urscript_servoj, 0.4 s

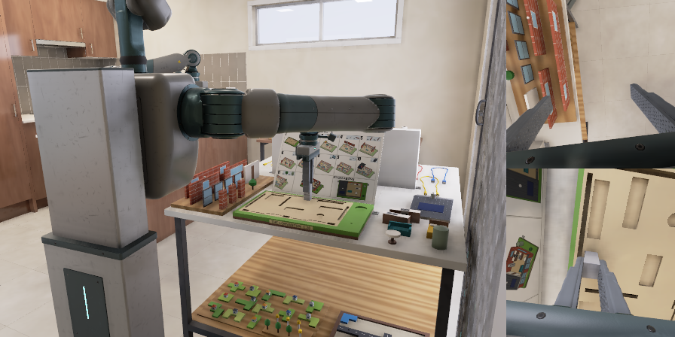R joints 86 51 -95 104 -94 82 -34, 594 -306 57, 0 0 -100, -100 6 0, 23. L joints 101 33 -84 78 -83 103 -134, 693 234 283, 0 0 -100, 0 100 0, 128. Torso joints 686. Base. Camera -719 -655 478, 89 39 -25, 39 -92 -2
servoj([1.5032, 0.8947, -1.6601, 1.8136, -1.6487, 1.4375, -0.5853]) # right
rq_move(209) # right
servoj([1.7657, 0.5829, -1.4721, 1.3683, -1.4520, 1.8030, -2.3337]) # left
rq_move(0) # left
set_torso([0.686])
set_base([0.000, 0.000, 0.0000])

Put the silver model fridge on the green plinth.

servoj([1.5029, 0.8964, -1.6600, 1.8130, -1.6483, 1.4372, -0.5875]) # right
rq_move(160) # right
set_base([0.000, 0.000, 0.0005])
